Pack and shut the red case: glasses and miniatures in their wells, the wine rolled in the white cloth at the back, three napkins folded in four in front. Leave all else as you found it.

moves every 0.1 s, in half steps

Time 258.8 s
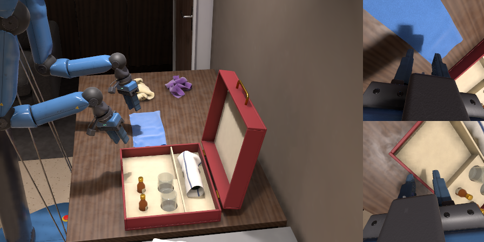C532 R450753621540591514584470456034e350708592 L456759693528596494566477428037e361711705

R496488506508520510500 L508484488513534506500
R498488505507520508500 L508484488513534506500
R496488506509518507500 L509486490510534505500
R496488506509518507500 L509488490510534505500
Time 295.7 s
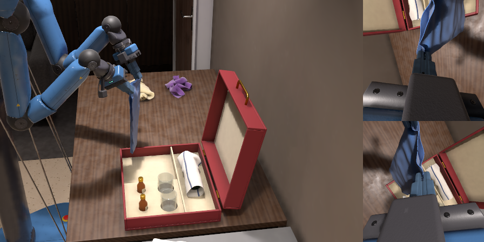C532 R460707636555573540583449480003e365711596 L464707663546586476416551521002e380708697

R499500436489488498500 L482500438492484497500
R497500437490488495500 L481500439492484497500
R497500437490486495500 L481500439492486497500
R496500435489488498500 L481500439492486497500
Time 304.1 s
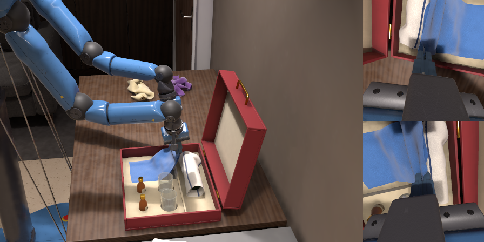C532 R505754608512594532597483515003e419699595 L501751637520594474403517486002e416687682

hold
hold
hold
hold
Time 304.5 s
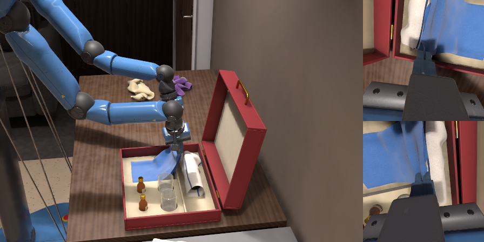C532 R506754608512594532597483515003e420698595 L502751637521594474403517486002e416686682

R500508496 L500510500
R500518496 L500522500
R500528494 L497532499
R497534493 L497534497
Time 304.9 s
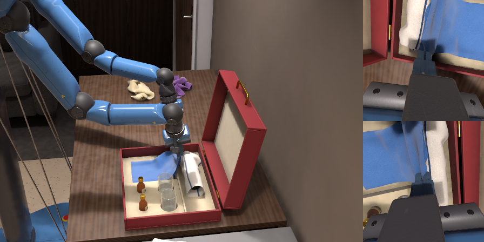C532 R506758608512594532597483515003e420698595 L502755637520594474403517486002e417685681

R493528492499500498500 L490528495501500497500
R484518491500500496500 L481520495
R473508491500500494500 L470510494502498495500
R466498490500502494500 L461500494502498493500
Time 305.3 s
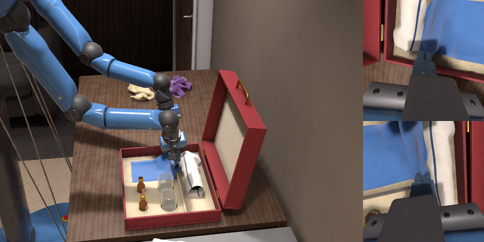C532 R504763606513594532597481515003e415701594 L500759635522594474403519486002e413689681

R461496489500502494500 L457498493502500493500
R462498491501500491500 L459500494502500493500
R465502492501500491500 L462504496503500492500
R467504491500500489500 L462508496503500492500
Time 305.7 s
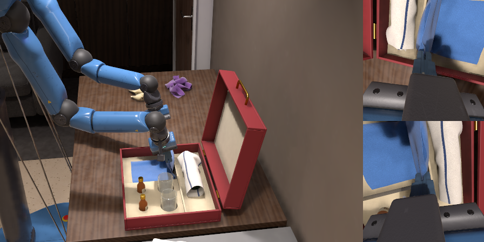C532 R496762605519593533596475514003e404706594 L491759634528593475404525485002e402697683

R467508491500500489500 L462510496503500490500
R467508493500500489500 L460512496505500490500
R467508493499502487500 L460512496505500490500
R467510493499502487500 L462514496504498488500
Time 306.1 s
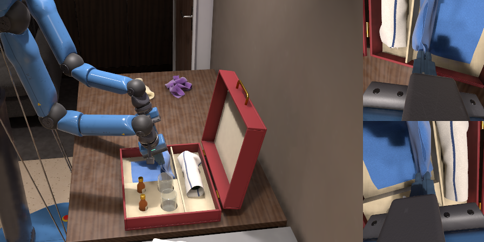C532 R489764604526591533594468514003e392709595 L483761632535591477406532486002e392703685

R469514493499500487500 L464518497504498488500
R472516494499500487500 L467520498504500488500
R474518493499502487500 L469524497505500490500
R474520495501502487500 L469526497505498490500
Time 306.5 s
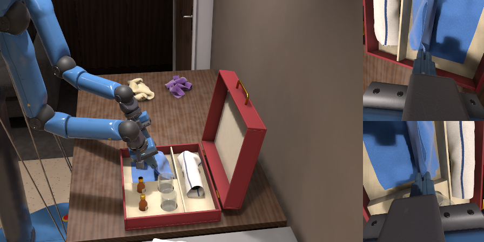C532 R482768603535588533590459514003e382711596 L476765631543588479410541487002e384706688

R476520494501500487500 L469526497504498488500
R476522494499500487500 L469526497504500488500
R476522494499502487500 L471530498504500488500
R478524493500502489500 L474532499505498490500
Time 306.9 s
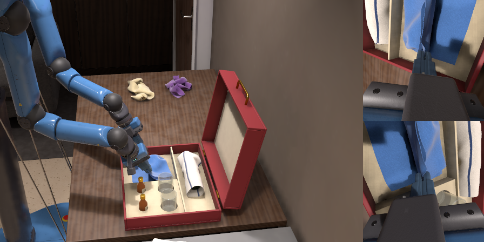C532 R477773602543584533586451513003e373711598 L470771630551584481414549487002e377708690

R481526495500502489500 L476534499505498490500
R483528496498502490500 L476534499503498490500
R486522497499502492500 L481528501503498492500
R490514497500502494500 L487518501
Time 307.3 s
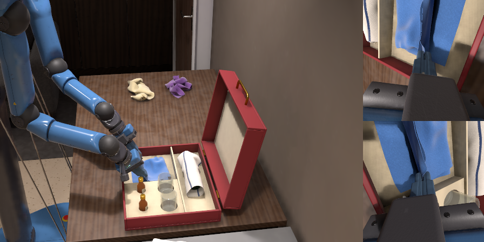C532 R472779601550580533582444512003e368711599 L465778630558580484418556488002e374709691

R495506498 L492510501501500497500
R499500496499500498500
R501498497
hold
hold
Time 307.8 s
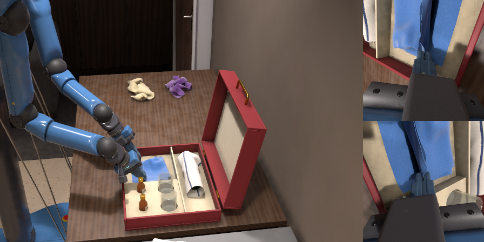C532 R472780601551580533581443512003e367711599 L464779629559579484419558488002e373709691

R495502498499500498500 L494504502
R488504496 L492508501502500499500
R483504496501500497500 L490510502
R485504495500500496500 L490508502501498497500
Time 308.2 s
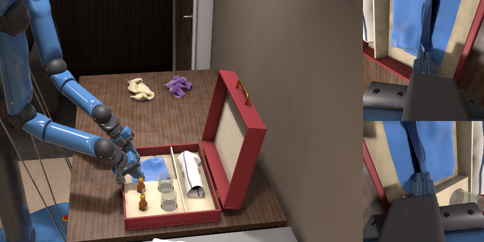C532 R469781601552579533581442512003e365711600 L463780629559579484419558488002e373709691

R490502497 L493506503
hold
hold
hold
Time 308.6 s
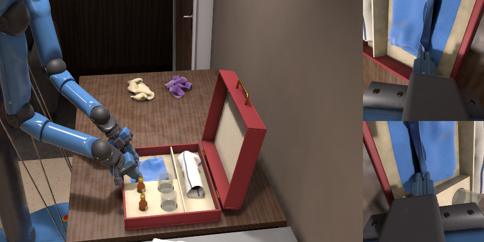C532 R468781600553578533580441512003e363711600 L462781629560578484420559488002e372709691

R501498497500502500513 L498502501503500501514
R501498497
hold
L499502503500500500500
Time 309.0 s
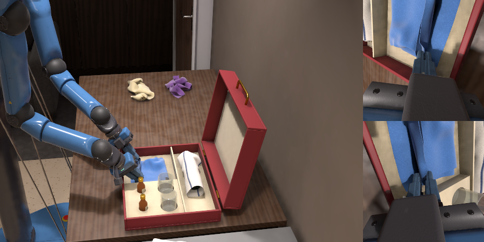C532 R468781600553578533580441512016e363711600 L462781629560579485420559488003e373709691

hold
hold
hold
hold
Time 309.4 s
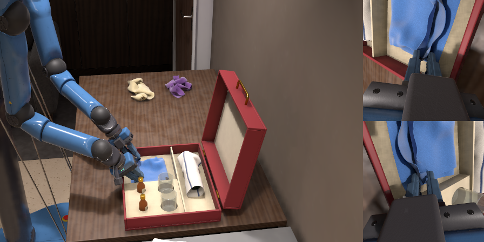C532 R468781600553578533580441512016e363711600 L462781630560579485420559488016e373709691

R491492499 L489492498
R480484497499500503500 L480484497499500503500
R473476496498500507500 L473474497498500507500
R472466494499500509500 L471466498500500511500
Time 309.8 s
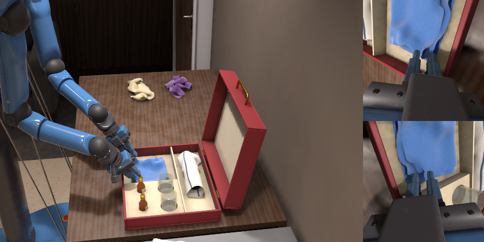C532 R465778599551580532581443512016e360711601 L459778629558580484418557488016e370710693

R476460494499500513500 L474460499499500513500
R480458493498500516500 L481458501498500516500
R486456492498500516500 L486456503497500514500
R491454493499500513500 L491454504498500511500
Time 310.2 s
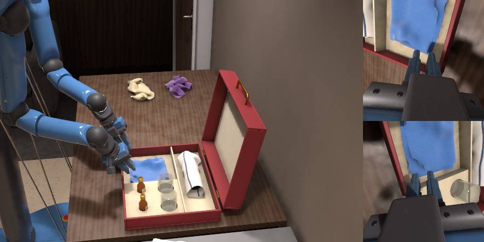C532 R460769598542585531587452512016e359710602 L454769629549585483413548487016e368710695

R495452493498498511500 L493454505500500511500
R498452494499498509500 L495452504499500509500
R500452494499500509500 L495452504499500509500
R500452494499500509500 L498452505499500509500
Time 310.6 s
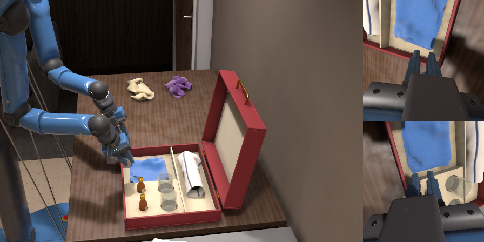C532 R459758596536588530590459513016e362711601 L452758630543589482410541487016e369710695

R500452494499500509500 L498452507499500509500
R499456492499500509500 L496454506499500509500
R500464494498500507500 L497462503498500507500
R499474496500500504500 L499474503500498504500
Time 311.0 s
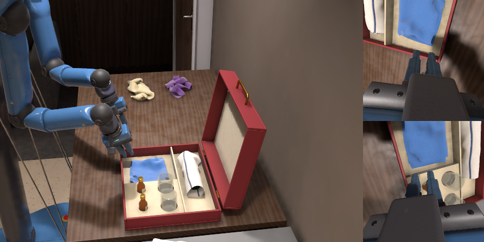C532 R459749595531591529593465514016e366711600 L452748631537591481407535487016e370710694

L501488502
R500496500 L500496500
hold
hold
R504508505497498503500 L499502515497494503503
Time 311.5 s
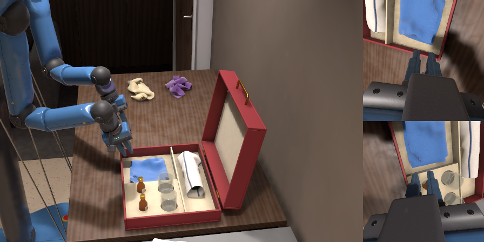C532 R459747595530591529593465514016e367711600 L452747632537591482407535486016e371710694

R509516507493498505496 L500504532496486506505
R513526510491498505500 L499506548495478508500
R516532513491498505494 L499508558495472510500
R518534514490496508500 L499510565495470510500
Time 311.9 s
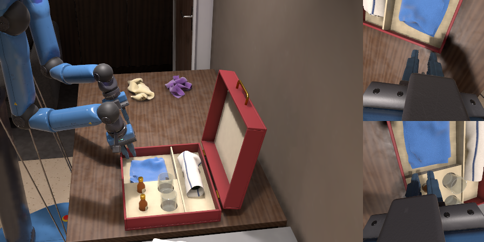C532 R462753597525594525594470517016e370711599 L452748641534593484409528470021e369710697

R516532513490496508500 L499510563494470511505
R516532513490498506500 L499510563494470511500
R518534512490498506500 L500508562495470508500
R518534512490496508500 L499508563495470510500
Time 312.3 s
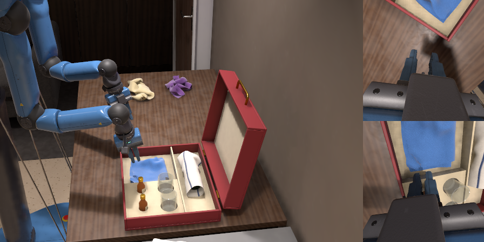C532 R465760600519597518595477521010e375711598 L452750655530594487416519449026e365711701

R518532512490496506496 L499508563494470511505
R516532513488498507500 L499508563494470511500
R516532513490498506495 L499510563495470510503
R516534513490496508500 L499508563495470510500
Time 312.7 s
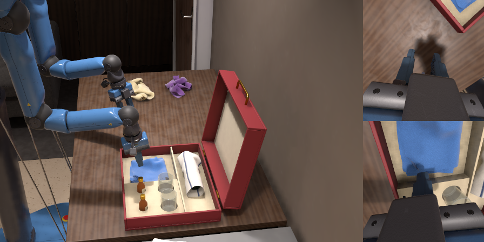C532 R469767602514598511596484525000e381711598 L451752668525596488427510432034e363711703

R515534511490496508500 L498508561495470510500
R515534511490498506500 L498508561495470510500
R514534509489498504500 L499508563494470511505
R514534508489496504500 L499508563494470511500
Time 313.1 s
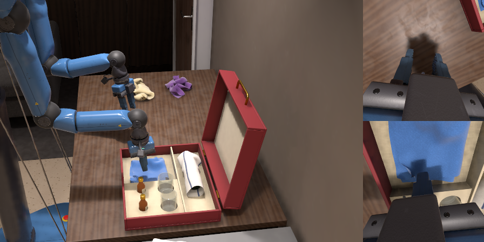C532 R473776605508600502595492529000e389710599 L451754683519597489447501415039e362711704

R511534506490496506500 L500508560495472508500
R509528507493498505500 L499506548497476508500
R508518503494500502500 L499504530498484505500
R503510501 L499502515499492503500
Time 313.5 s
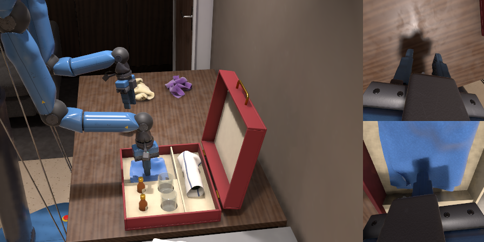C532 R475781606504600496595497531000e394709600 L451755693516598488462495408039e363711705

R500502500
hold
hold
R497502497
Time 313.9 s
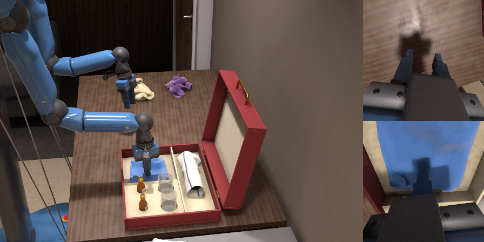C532 R475782606505600496595497530000e394709600 L451756694515598488464494407039e363711705

R492506495
R488510492
R485512489
R482510488
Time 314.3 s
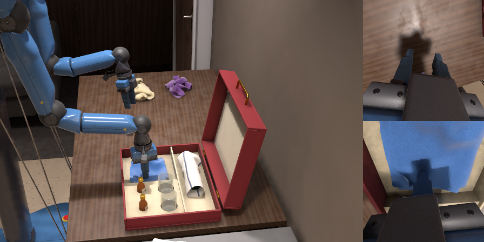C532 R473784605504600496595497530000e392709600 L451756694515598488464494407039e363711705

R480506488
R480502486
R479500485
R481500484
